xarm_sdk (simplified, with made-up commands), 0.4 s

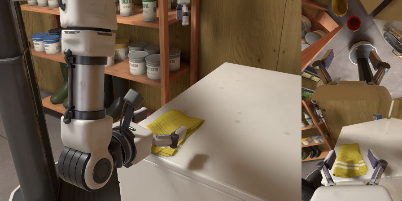R 319 -566 908, 71 70 -13, 68 -72 -13, 88. L 564 247 920, 0 0 -100, 0 -100 0, 96. Camera 214 -1146 1252, 12 89 -44, 99 -16 -4
right.set_servo_cartesian([318.6, -565.9, 907.6, -133.6, -79.4, -2.3])
right.set_gripper_position(780)
left.set_servo_cartesian([563.6, 246.8, 920.3, -179.9, 0.1, 0.0])
left.set_gripper_position(850)

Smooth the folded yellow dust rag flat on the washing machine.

right.set_servo_cartesian([294.8, -552.4, 876.5, -179.8, -84.9, 44.6])
right.set_gripper_position(793)
left.set_servo_cartesian([563.6, 246.6, 920.3, -179.9, 0.1, 0.0])
